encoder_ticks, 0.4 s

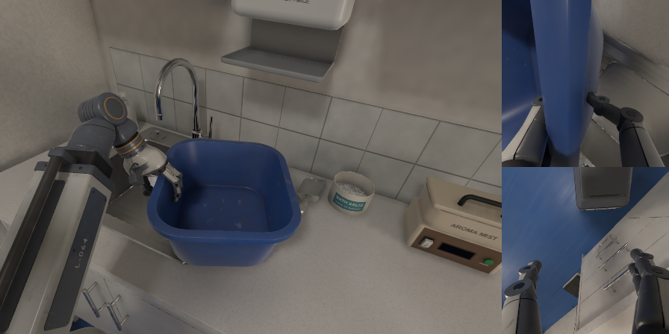R joints 0 113 5 0 -113 -90, 441 -170 960, 0 0 -100, 0 100 0, 126, tips 0 -75 146, 12 74 147, -12 74 147. L joints 68 118 13 30 -113 -72, 301 490 1024, 44 -14 -89, -85 26 -46, 0, tips 0 9 143, 12 -6 145, -12 -6 145. Torso joints 529. Camera 269 -6 1471, 35 73 -59, 92 -37 9
2049,3333,5,2048,762,1023,126,0,-75,146,12,74,147,-12,74,147,2822,3390,13,2389,764,1226,0,0,9,143,12,-6,145,-12,-6,145,529

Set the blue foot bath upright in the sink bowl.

2049,3333,4,2048,762,1023,126,0,-75,146,12,74,147,-12,74,147,2945,3369,26,2388,811,1273,0,0,-14,131,12,8,138,-12,8,138,530
